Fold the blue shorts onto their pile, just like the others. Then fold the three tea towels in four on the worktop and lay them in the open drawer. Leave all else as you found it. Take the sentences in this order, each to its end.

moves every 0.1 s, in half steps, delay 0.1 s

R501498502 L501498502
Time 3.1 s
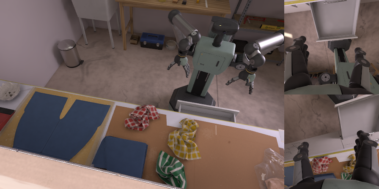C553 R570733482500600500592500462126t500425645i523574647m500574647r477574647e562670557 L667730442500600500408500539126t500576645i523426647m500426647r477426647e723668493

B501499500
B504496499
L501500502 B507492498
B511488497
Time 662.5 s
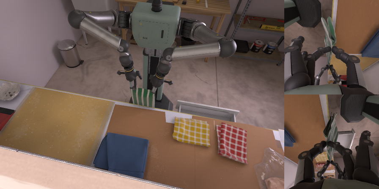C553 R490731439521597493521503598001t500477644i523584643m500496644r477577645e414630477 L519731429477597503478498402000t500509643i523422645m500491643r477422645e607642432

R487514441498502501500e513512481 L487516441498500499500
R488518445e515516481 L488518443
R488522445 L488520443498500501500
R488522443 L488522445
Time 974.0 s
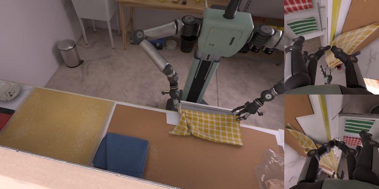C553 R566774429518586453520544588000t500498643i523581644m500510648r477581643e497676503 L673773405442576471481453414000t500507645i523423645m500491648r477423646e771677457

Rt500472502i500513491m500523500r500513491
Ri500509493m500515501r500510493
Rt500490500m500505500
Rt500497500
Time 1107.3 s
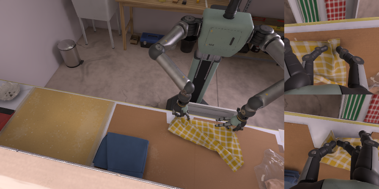C553 R565771408497600500600503499000t500503642i523577645m500520645r477578645e524671461 L655776386498600501593502464019t500520645i523397629m500484647r477397629e717673415

Lt500495500m500505500
Lt500495500m500505500
Lt500495500m500505500
Lt500495500m500505500
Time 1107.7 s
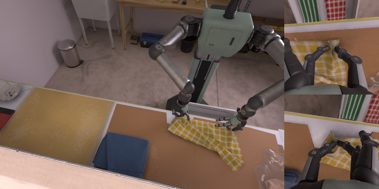C553 R565771408497600500600503499000t500503642i523577645m500520645r477578645e524671461 L655776387498600501593502464009t500515645i523397629m500489647r477397629e717673415

Lt500495500m500506500
Lt500495500m500506500
Lt500494500m500507499
Lt500494498i500501501m500509496
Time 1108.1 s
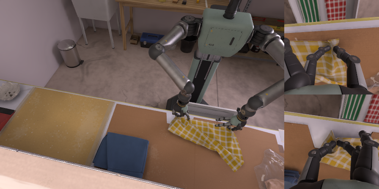C553 R565771408497600500600503499000t500503642i523577645m500520645r477578645e524671461 L655776387498600501593502464005t500513646i523397629m500490648r477397629e717673415

Lt500485493i500504503m500524488r500503502
Lt500476487i500506505m500535478r500506505
Lt500475486i500506505m500538475r500506505
Li500506505r500506505
Li500506505r500506505
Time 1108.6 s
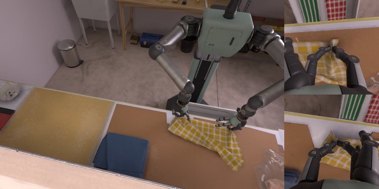C553 R565771408497600500600503499000t500503642i523577645m500520645r477578645e524671461 L655776387498600501593502464000t500510644i523403634m500493647r477403634e717673415

Li500507505r500507505
Li500507504r500507505
Li500507504
Li500507504r500504502
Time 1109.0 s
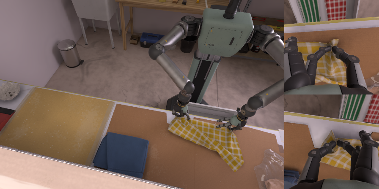C553 R565771408497600500600503499000t500503642i523577645m500520645r477578645e524671461 L655776387498600501593502464000t500510644i523410639m500493647r477410639e717673415

Li500507504r500502501
Li500507504r500502501
Li500506503r500504502
hold
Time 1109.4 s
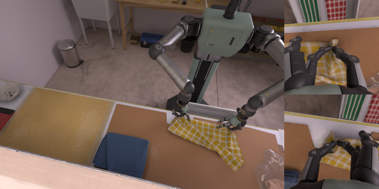C553 R565771408497600500600503499000t500503642i523577645m500520645r477578645e524671461 L655776387498600501593502464000t500510644i523418643m500493647r477414641e717673415

hold
Lr500503501
Lr500503501
Lr500503501
Lr500503501
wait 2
R501496502 L503496503
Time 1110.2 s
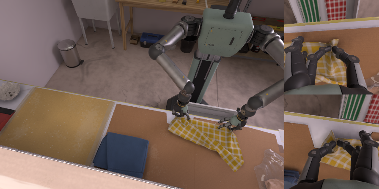C553 R565771408497600500600503499000t500503642i523577645m500520645r477578645e524671461 L655776387498600501593502464000t500510644i523422645m500493647r477422645e717673415

R501494502498498499500 L503490503498500501500
R501492502 L502484501
R499490504497498497500 L502476501496502501500
R499486502497498497500 L502468501496504501500
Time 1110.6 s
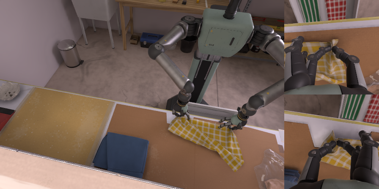C553 R566770408498600499600502500000t500503642i523577645m500520645r477578645e523671461 L655774387497600500593502464000t500510644i523422645m500493647r477422645e718672416

R499482502495496497500 L501464504497504503500
R501476502494496495500 L501460504497504505500
R500470500494498493500 L502454501495504506500e521474506
R500462500492498494500 L502450499493504506500e517474508
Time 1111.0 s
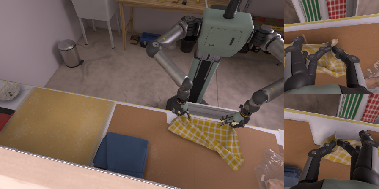C553 R565765408502600494600498503000t500503642i523577645m500520645r477578645e519669465 L655764387494600496592504461000t500510644i523422645m500493647r477422645e723666417

R500454500492496494500 L500448500493506506500e521476508
R500448500492496494500 L500448500496506507500e519476509
R499446498493498496500 L502448499496504507500
R499444498493498496500 L502448499494504508500
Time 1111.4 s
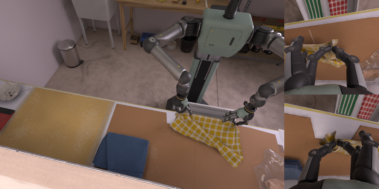C553 R565756407506599489600494505000t500503642i523577645m500520645r477578645e516666469 L655755386489599493590507457000t500510644i523422645m500493647r477422645e727662419

R500442500492498494500e485464521 L502448499494504508500
R501444502492498494500e489456520 L502448499495504506500
R501446502493498496500e492462517 L501446502495506506500
R501450504493498498500 L501448504495504506500
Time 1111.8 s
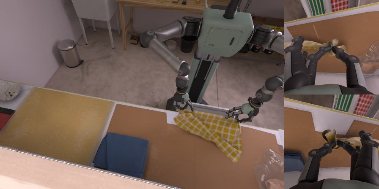C553 R565743407510598483599491507000t500503642i523577645m500520645r477578645e512658474 L656743385484598489588510454000t500510644i523422645m500493647r477422645e733657422

R501448502493498498500 L502448501495504504500
R501448502493498498500 L503448503495504504500
R501448504493498498500 L501446504493504504500e512472513
R499446504493498498500e496470516 L502446506493502504500e511462516
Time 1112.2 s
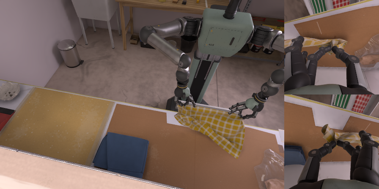C553 R565731407512597478599490509000t500503642i523577645m500520645r477578645e510652479 L656731386480597485586511450000t500510644i523422645m500493647r477422645e738651426

R501446504493498498500e499460517 L500446506495504504500e508466514
R502448506493498498500e500468515 L502448506495504504500e510478514
R502448506 L504450505495504504500e512484513
R501448504496498499500 L502448506495502506500e510480514
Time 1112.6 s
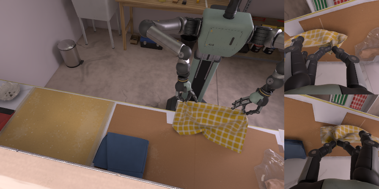C553 R566719408514595473599489511000t500503642i523577645m500520645r477578645e509645484 L656719387476595482585511448000t500510644i523422645m500493647r477422645e741645429

R501448504494498500500e500474515 L502448508497502503500e508472514
R500448508494500500500e501466518 L503448510497502503500e505466515
R501450512496500499500e503470518 L501450512e506470515
R504448513e501478516 L502448514496500501500e506476513
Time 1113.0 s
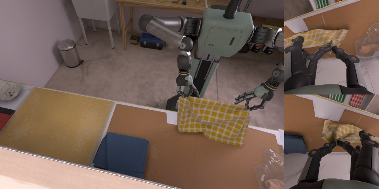C553 R566708409515594469599489513000t500503642i523577645m500520645r477578645e509639488 L656708388474594479584512446000t500510644i523422645m500493647r477422645e743639433

R502450514498500499500e500482515 L503450516496502501500e507474517
R504452513496498499500e502474520 L505452515497502503500e506468521
R505456515496498499500e504468522 L505454515497500503500e508474519
R503460516e503476518 L503460516496500501500e504482513
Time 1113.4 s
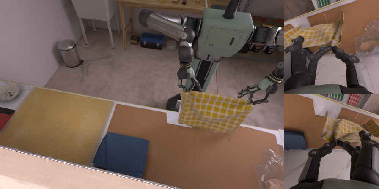C553 R567698411515593467598489514000t500503642i523577645m500520645r477578645e509633493 L657698391472593477583512446000t500510644i523422645m500493647r477422645e745633438

R504464513498500501500e501484512 L503466516e503480516
R503470512498500501500e503486512 L503470512498500501500e503478516
R503474510498500501500e501484512 L503474510e504482513
R501480510498500501500e501486512 L503480510498502501500e503488510
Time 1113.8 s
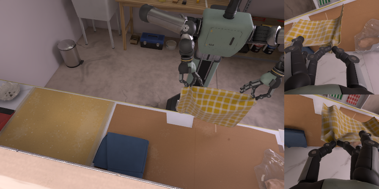C553 R567692413515593466598489514000t500503642i523577645m500520645r477578645e509631495 L658692393471593475583511445000t500510644i523422645m500493647r477422645e746630441

R502486508e502488508 L502486508
Re501492504 L500492506
R501496502
L501498502
